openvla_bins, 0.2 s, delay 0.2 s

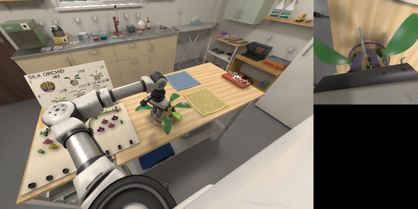R 5 52 670, 0 70 71, -76 -47 46, 24. Base. Camera 606, 0 -70 -72

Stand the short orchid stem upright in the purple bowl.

114 118 116 129 122 120 55 128 128 128
